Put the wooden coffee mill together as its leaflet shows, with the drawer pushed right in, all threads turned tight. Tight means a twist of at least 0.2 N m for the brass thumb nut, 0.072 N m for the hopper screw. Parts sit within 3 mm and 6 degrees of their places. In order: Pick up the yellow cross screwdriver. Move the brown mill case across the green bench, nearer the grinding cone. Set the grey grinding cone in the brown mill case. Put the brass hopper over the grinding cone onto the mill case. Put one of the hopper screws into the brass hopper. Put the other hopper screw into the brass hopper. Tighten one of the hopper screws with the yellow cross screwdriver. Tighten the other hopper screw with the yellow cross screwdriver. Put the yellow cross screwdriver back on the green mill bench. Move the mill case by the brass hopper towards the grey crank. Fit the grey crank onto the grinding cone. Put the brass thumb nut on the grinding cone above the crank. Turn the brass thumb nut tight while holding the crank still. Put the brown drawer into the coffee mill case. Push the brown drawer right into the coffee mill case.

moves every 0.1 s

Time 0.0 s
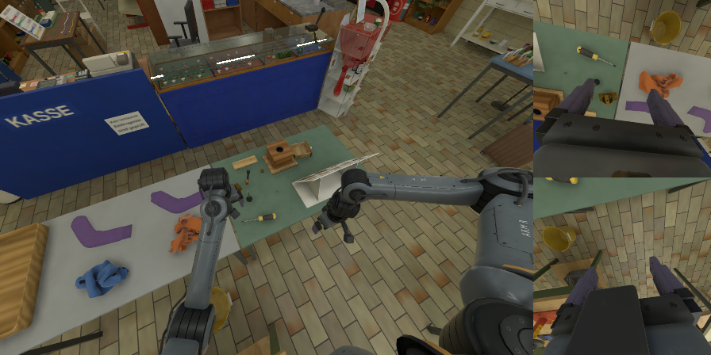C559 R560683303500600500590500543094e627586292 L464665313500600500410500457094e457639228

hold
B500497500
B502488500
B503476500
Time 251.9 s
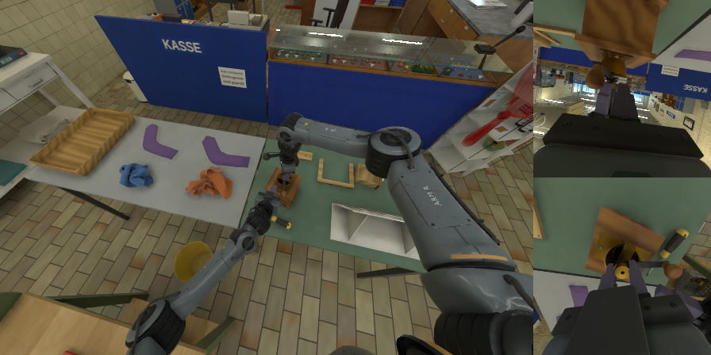C559 R521678360500600500506500400026e571581315 L509676343529542586405500532000e437637226

R499501500500555500500e502506498
R500501501500556500500
R500501501500556500500e500500500
R500501501501556500500
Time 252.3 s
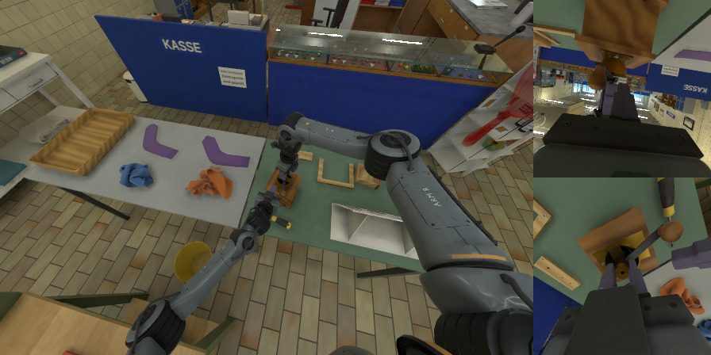C559 R521678360500600499428499430026e572583315 L509676343529542586405500532000e437637226

R500501501501556500500e501500501
R500501500500556500500e499498500 Le497497502
R500501500500556500500
R500501500500556499500e498501500
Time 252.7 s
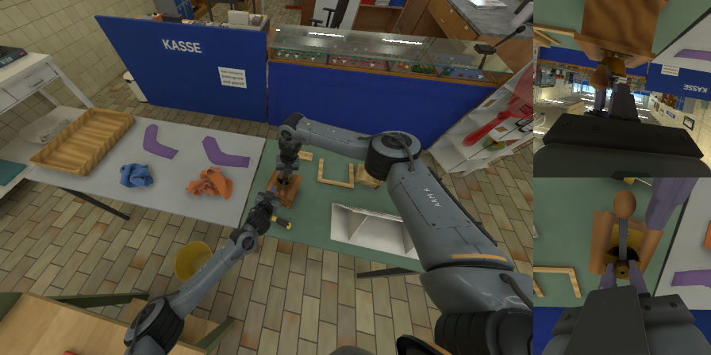C559 R521679360499600500400500509026e573584315 L509676343529542586405500532000e437637227

R500501501500556499500e497499500
R500501500500555500500e499499501
R501501500500555500500e500500501
R501501500500556500500e499501501
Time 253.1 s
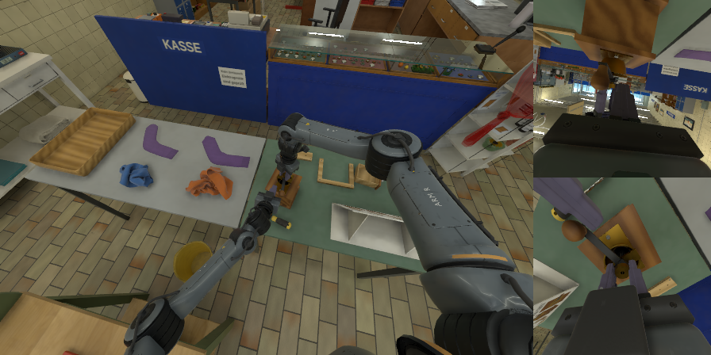C559 R521678360500600500441500581026e572583315 L509676343529542586405500532000e437637227

R501501500499556500500e498500501
R501501500499555500500
R501501500500555499500e497501501 L500500500
R501501500499556499500e498499499
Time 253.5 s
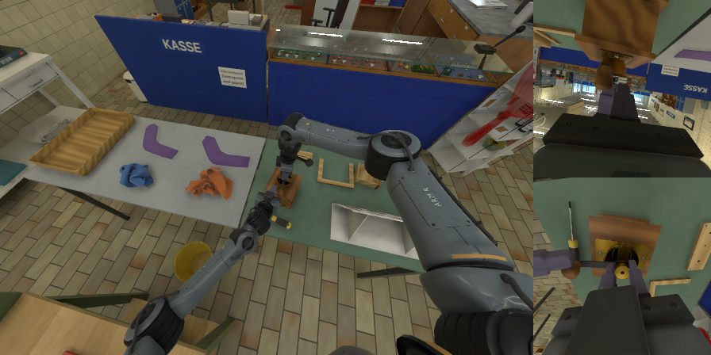C559 R521679360500600500522500597026e572583315 L509676343529542586405500532000e437637227

R500501500499556500500e498501500
R500501499500555500500e499500501
R500501499500555500500e501500500
R500501499499556500500e499500500
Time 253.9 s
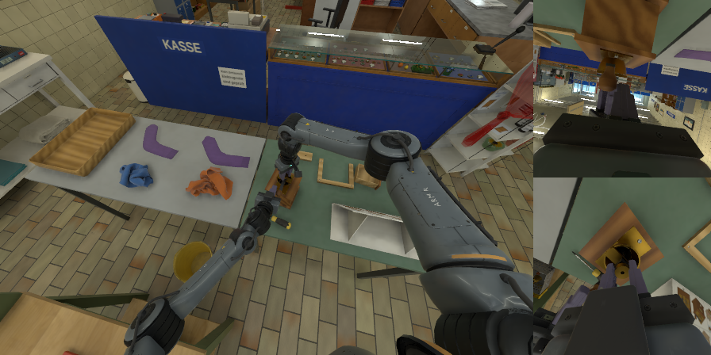C559 R521679360500600500588500547026e572583315 L509676343529542586405500532000e437637227

R500501499499555500500
R500501499500551500500
R500501500500532500500e501504499
hold
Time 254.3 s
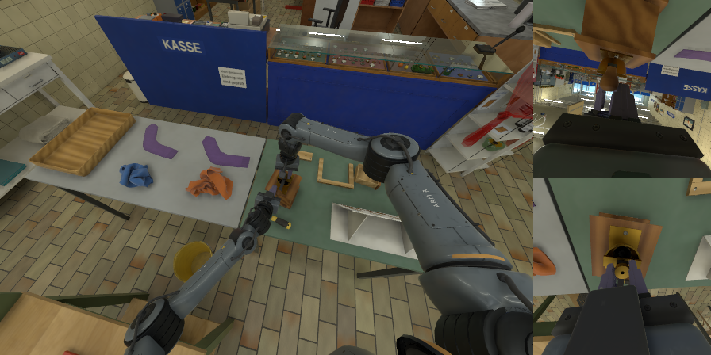C559 R521679360500600500599500489026e572585315 L509676343529542586405500532000e437637227

R500501500500502500500
hold
hold
R500501500500499500510
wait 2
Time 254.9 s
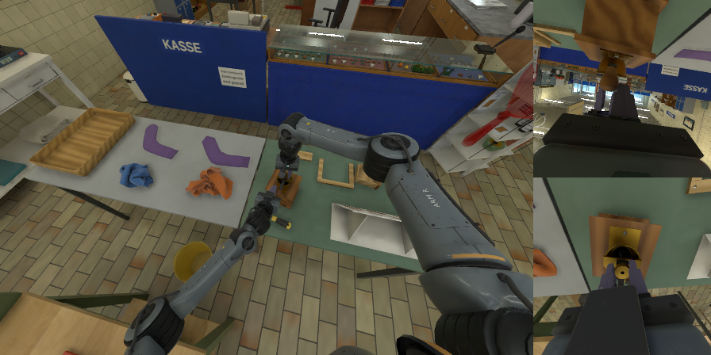C559 R521679360500600500599500488026e572585315 L509676343529542586405500532000e437637227

hold
hold
hold
R499500500500496500500
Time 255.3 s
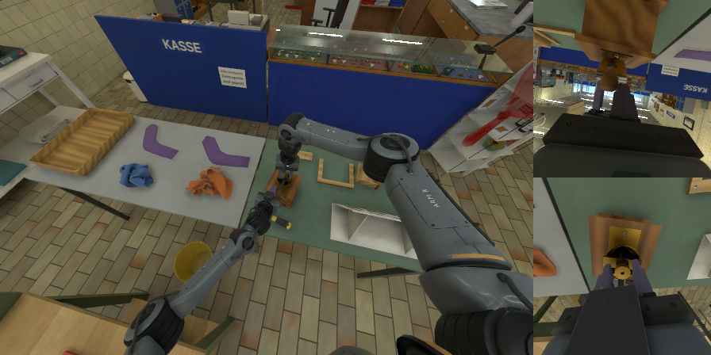C559 R521679360500600500599500489036e572585315 L509676343529542586405500532000e437637227

R499500500500476500500
R500500500500456500500
R500499500500447501500
R500500500500445501500e499487502
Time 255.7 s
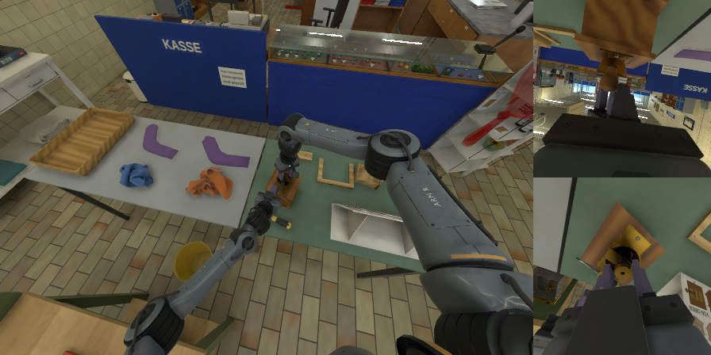C559 R521679360500600500585501553036e572583315 L509676343529542586405500532000e437637227

R500500500500445500500
R500499500500446500500
R500500500500446500500
R500500500500445500500e495487500
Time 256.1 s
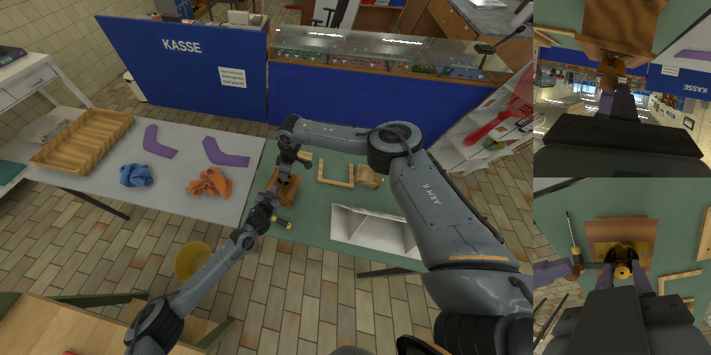C559 R521679360500600499517501599036e570578316 L509676343529542586405500532000e437637227

R500500500500445500500
R500500500501446500500
R500500500500446500500
R500500500500445500500
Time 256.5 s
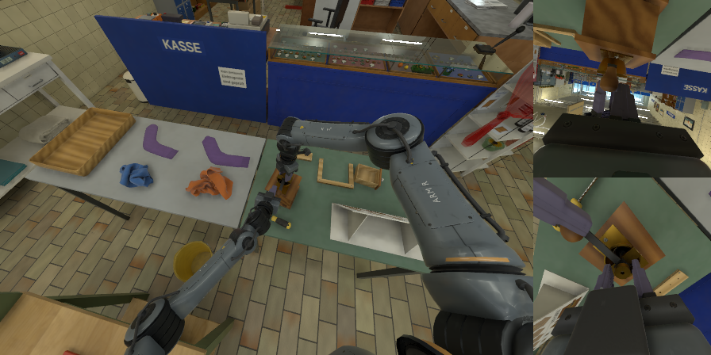C559 R521679360500600500438501578036e568573316 L509677343529542586405500532000e437637227

R500500501500445501500e500497500
R500500500500446501500e502501501
R500500499500446500500e500500499
R499500500500445500500e499501500
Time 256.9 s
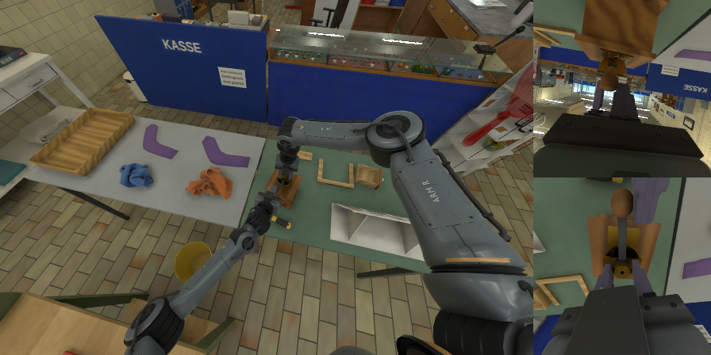C559 R521679360500600500400500505036e568571316 L509676343529542586405500532000e437636227

R500500500500445500500e501502500 Le500500500
R501499500500446500500
R500500501500445501500e499498501
R500501500500445501500e503503499
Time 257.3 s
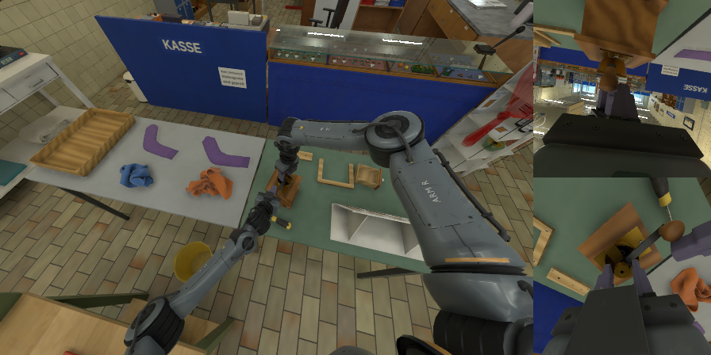C559 R521679360500600499430499428036e567572316 L509677343529542586405500532000e437637227

R501500499500446500500e501501500
R500500500500445500500e499501500
R499500500500445501500e500499501
R500500500500445501500e501499499
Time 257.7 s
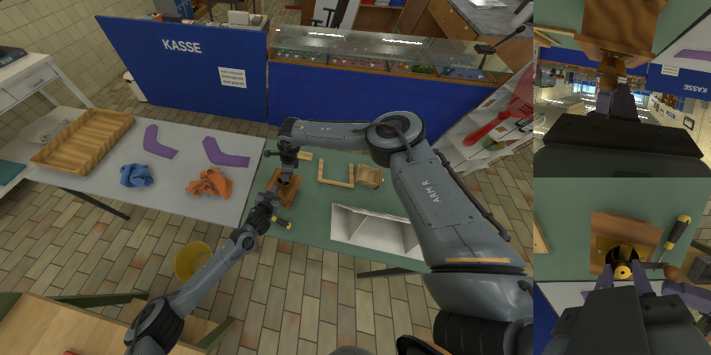C559 R521679360500600499507499400036e568572316 L509676343529542586405500532000e437637227

R500500500500445500500
R500500500501449500464
R499499500501469500500
R501500500500490500500
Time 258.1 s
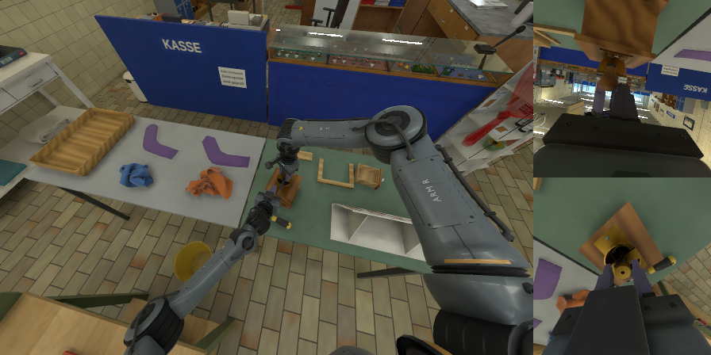C559 R521679360500600500561500421035e567569316 L509676343529542586405500532000e437637227

R500500500
hold
hold
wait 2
R500501500500524500500
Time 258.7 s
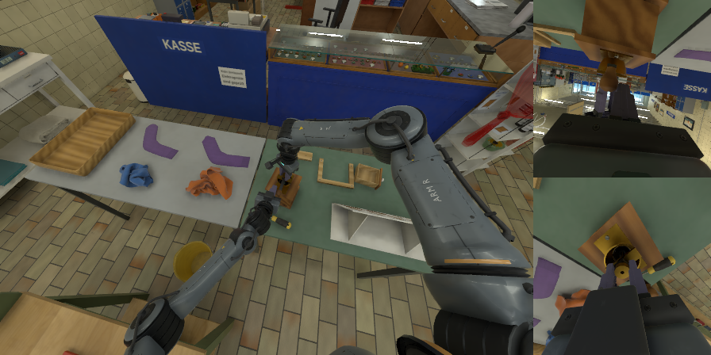C559 R521679360500600500558500418026e567569316 L509676343529542586405500532000e437637227

R500501500499548500500
R500501500499555500500
R500501500500555500500
R500501500500555500500
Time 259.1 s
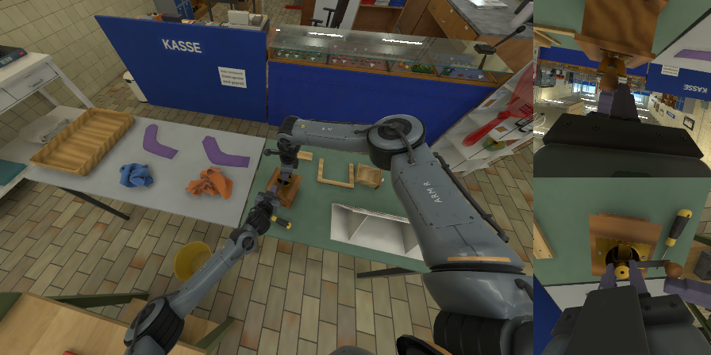C559 R521679360500600500478500402026e569574316 L509676343529542586405500532000e437637227

R500501500499556500500
R500501500499556500500
R500501499500556500500
R500501499500555500500
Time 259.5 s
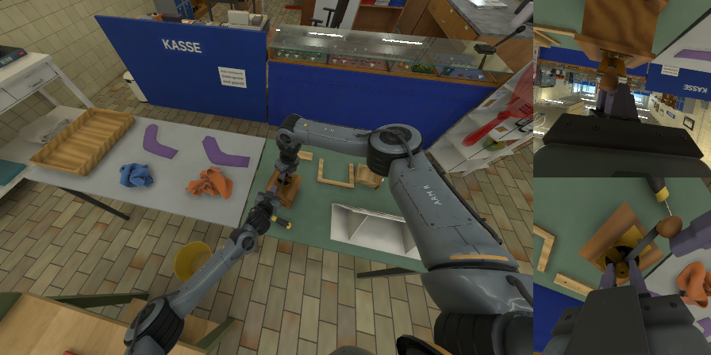C559 R521679360500600500412500453026e571580315 L509676343529542586405500532000e437637227

R500501500500555500500
R500501500500556500500
R500501500500556500500e501504499
R500501500500555500500
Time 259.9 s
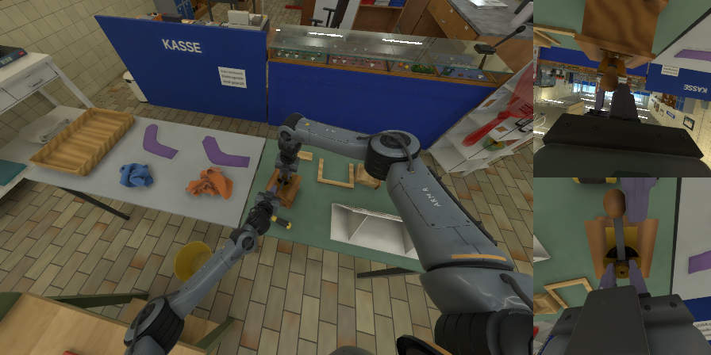C559 R521679360500600500407500536026e572583315 L509676343529542586405500532000e437637227

R500501500500555500500e500500500
R500501500500555500500e500498500
R500501500500555500500e500500500
R500501500500556500500
